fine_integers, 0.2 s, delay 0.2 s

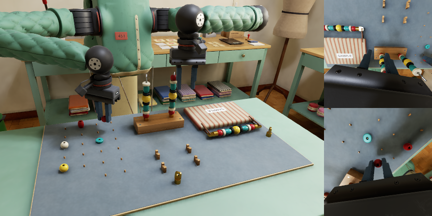R 684 -274 67, 0 0 -100, -72 -70 0, 23. L 786 -13 193, 12 -3 -99, -31 -95 0, 36. Camera 1409 -411 500, -79 39 -48, 43 90 4
68377,-27372,6743,28919,-12238,13,2261,78623,-1292,19257,30824,-4870,1949,3641

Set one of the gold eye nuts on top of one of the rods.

68734,-24478,13897,29896,-9698,-4,1920,83445,6878,15977,30780,-5734,998,3432
